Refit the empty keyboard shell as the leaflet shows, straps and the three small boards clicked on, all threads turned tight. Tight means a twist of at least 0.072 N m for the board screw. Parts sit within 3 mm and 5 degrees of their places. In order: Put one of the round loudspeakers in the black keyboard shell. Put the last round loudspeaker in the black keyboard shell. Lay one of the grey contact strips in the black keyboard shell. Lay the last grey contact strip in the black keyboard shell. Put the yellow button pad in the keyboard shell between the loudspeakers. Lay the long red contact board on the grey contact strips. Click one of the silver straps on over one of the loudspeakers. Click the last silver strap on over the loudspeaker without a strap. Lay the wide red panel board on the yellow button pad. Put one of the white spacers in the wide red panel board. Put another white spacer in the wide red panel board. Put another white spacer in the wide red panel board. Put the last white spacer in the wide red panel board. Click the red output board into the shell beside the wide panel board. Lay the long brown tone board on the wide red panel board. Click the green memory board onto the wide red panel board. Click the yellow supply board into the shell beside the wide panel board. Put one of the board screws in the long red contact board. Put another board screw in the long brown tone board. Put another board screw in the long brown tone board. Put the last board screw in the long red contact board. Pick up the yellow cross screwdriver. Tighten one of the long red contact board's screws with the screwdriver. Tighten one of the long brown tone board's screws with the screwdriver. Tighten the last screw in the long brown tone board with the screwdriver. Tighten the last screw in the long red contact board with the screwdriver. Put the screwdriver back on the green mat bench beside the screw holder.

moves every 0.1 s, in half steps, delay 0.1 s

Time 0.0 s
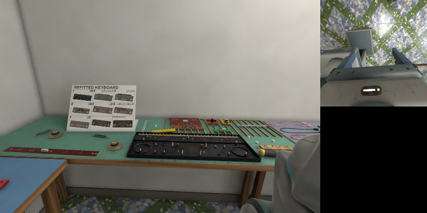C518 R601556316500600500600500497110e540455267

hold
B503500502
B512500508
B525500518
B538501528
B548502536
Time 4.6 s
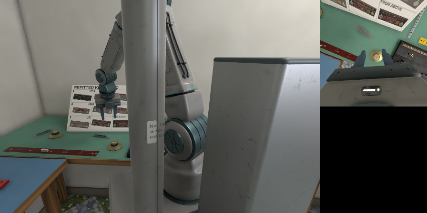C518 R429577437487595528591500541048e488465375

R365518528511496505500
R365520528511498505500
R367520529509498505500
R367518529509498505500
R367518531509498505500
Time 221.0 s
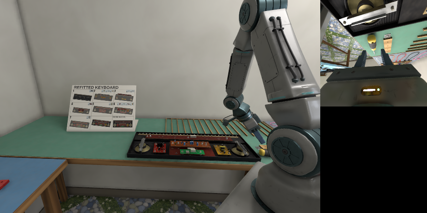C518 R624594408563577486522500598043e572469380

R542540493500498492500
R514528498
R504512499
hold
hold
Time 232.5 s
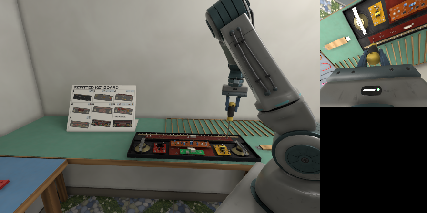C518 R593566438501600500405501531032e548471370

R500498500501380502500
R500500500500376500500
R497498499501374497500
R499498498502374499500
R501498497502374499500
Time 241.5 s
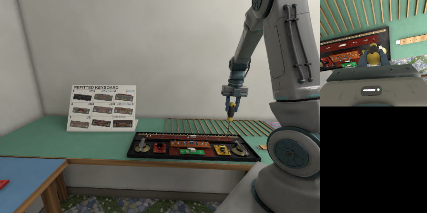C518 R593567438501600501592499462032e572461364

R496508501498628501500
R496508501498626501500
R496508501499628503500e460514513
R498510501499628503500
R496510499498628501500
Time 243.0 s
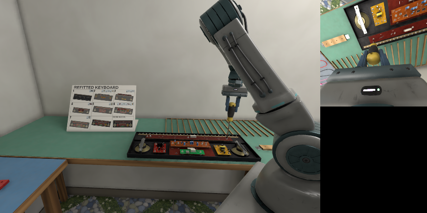C518 R593567438501600499405501532032e541476373

R496492499501408504500
R502496499503380501500
R499498498502376499500
R497498499502374499500
R497498499500374500500
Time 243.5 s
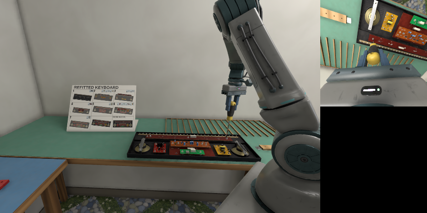C518 R592565438500600499413500450032e554468368

R502498499500374500500
R501500497502374499500
R499500498502374499500
R499498498500376500500
R500498500500376500500
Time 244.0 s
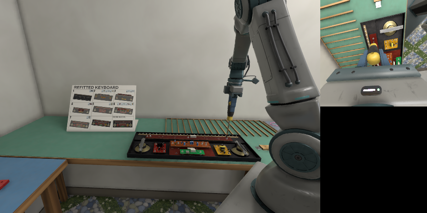C518 R592566438501600500505500400032e566463365

R502498499500374500500
R501500497502374499500
R502500499502374499500
R502500499500374500500
R502498499500374500500
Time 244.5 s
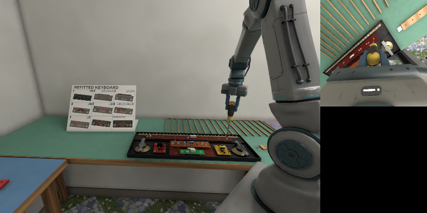C518 R592566438500600501591500458032e573461363

R502498499500374500500
R502498499501374497500
R503500501501374497500
R503500501500374500500
R503500501500374500500
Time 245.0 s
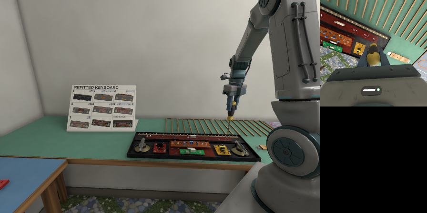C518 R593565438500600501579499561032e578460363

R503498501500382500500
R500498500502422499500
R498500501500466500500
hold
R500500500
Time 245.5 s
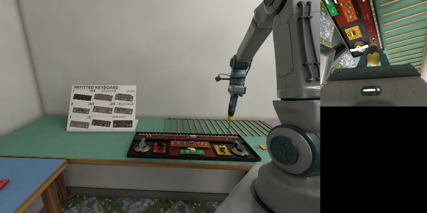C518 R593565438499600500523500597032e580460363

hold
hold
R500508500
R500518500502508499500
R499516498500550500500
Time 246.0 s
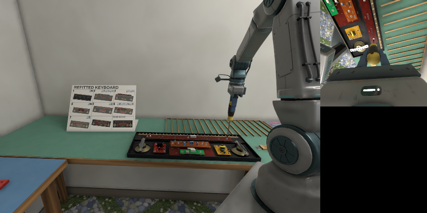C518 R593567438499600501525500597032e580460363

R499506498500594500500
R497506499500620500500
R497506499500626500500
R497506499501628502500e474504504
R497506499499628503500
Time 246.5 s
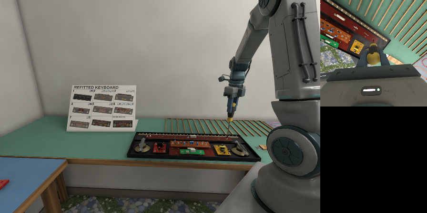C518 R593567437500600501593499537032e576461364

R498506501499628503500
R496506501499628503500
R497506499501628502500
R496508499501628502500
R496508501499628503500e464510511
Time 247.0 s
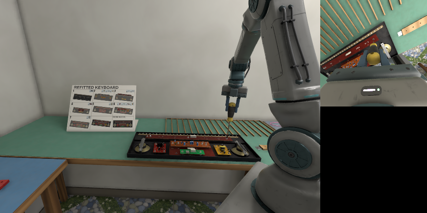C518 R593567437501600501575500434032e570462364

R496508501499626503500e460514513
R496508501499626503500e458514513
R496508501501628502500
R498508501499628503500
R496508501499628503500
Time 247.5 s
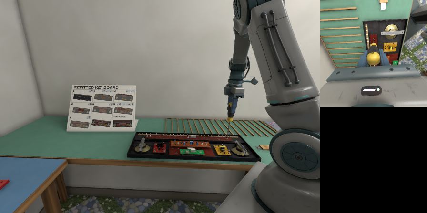C518 R593567438501600500476500403032e560465367

R496510501499628503500
R496510501499628503500
R496510501499626503500
R497510499499626503500
R497510499499628503500e441544525
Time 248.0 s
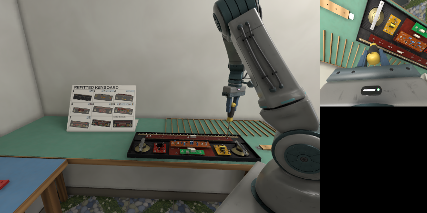C518 R593567438501600500403501477032e548472371

R497508499499620503500
R496500499499578503500
R496490499499526503500
R496488499499460503500
R496492499499408503500
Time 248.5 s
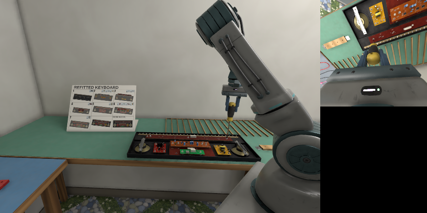C518 R593566438500600500402500522032e542476373

R500498500500380500500
R500498500502374499500
R500498500502374499500
R499498498502374499500
R499498498502376499500
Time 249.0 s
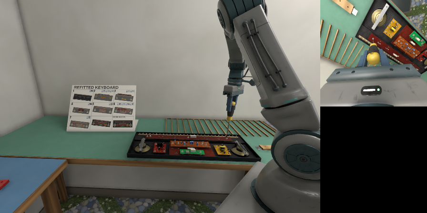C518 R592565438501600500434500425032e555467368

R499498498500374500500
R499500498500374500500
R502500499500374500500
R501498497502374499500
R501498497502374499500
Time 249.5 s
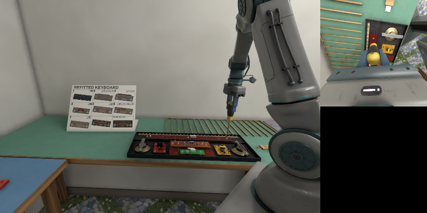C518 R592565438501600500536500407032e567462365

R501500497502374499500
R502500499499376498500
R502498499499374498500
R502498499499374498500
R502500499500374500500
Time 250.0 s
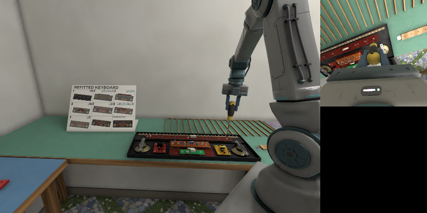C518 R593565437501600501599499489032e574461363

R502500499500374500500
R503498501502374499500
R503498501502374499500
R503500501501374497500
R501500502499382498500
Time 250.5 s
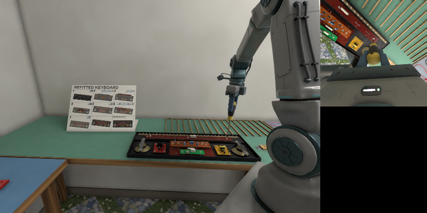C518 R593565438500600501555499583032e579460362

R500500500500422500500
R500498500500468500500
hold
R500498500500500500500
hold
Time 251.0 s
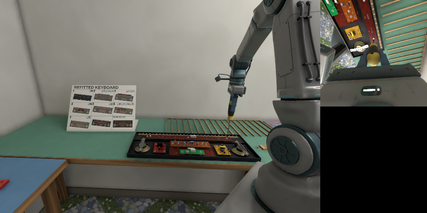C518 R593565438499600501524499597032e580460362

hold
R500510500
R500520500500508500500
R500518500500548500500
R497508499500592500500
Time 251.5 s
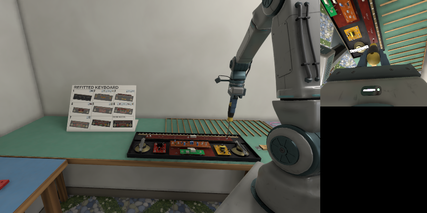C518 R593567438499600501535500594032e580460364

R497506499500620500500
R497506499498626501500e473506506
R498506501499628503500
R497508499499628503500
R497508499498628501500
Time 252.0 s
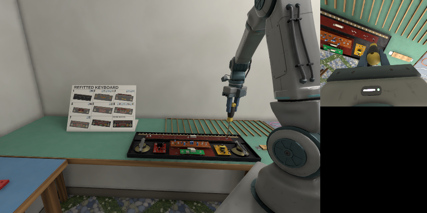C518 R593567438500600501599499516032e574461364

R497508499499628503500
R496508499498628501500
R496508499498628501500e463510509
R496508499498626501500e460512513
R496508501499628503500e458514513
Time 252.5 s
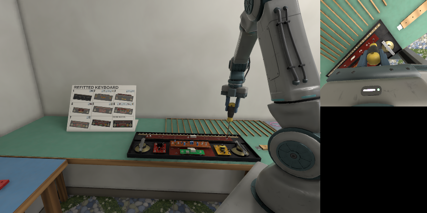C518 R593567438501600500559500419032e567463365

R496508501499628503500
R496510501499628503500
R496510499499626503500
R496510499499628503500
R496510501499628503500
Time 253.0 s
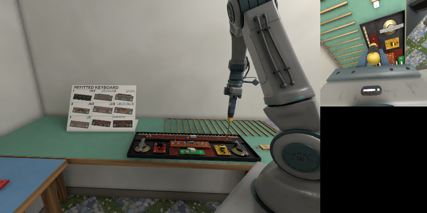C518 R593567438501600500455501411032e556467368

R496510501497628503500e441536525
R496510501497626503500
R496510499499626503500
R496510499499628503500
R496510499499620503500
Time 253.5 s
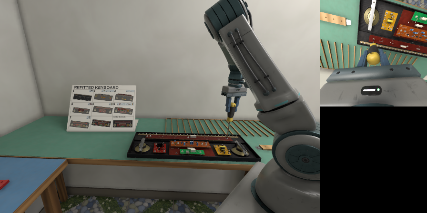C518 R593567438501600500400501499032e542476373

R496500499499578503500
R496492499499526503500
R496490499499462503500
R496492499499414504500
R500496500501390502500
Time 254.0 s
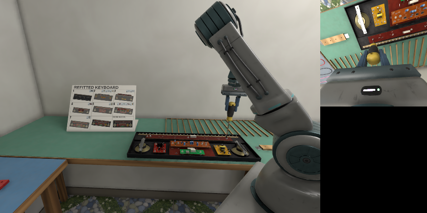C518 R593566438500600499400500504032e542476373

R499498498502384499500
R499498498502384499500
R499498498502384499500
R500498500502384499500
R500500500502384499500
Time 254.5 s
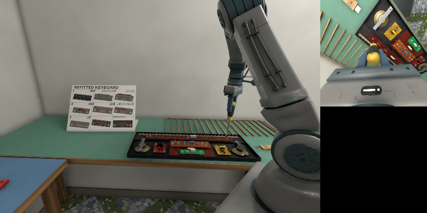C518 R592566438501600500443500418032e555467368

R499500498500384500500
R501498497500384500500
R499498498500384500500
R500498500502384499500
R502500499502384499500
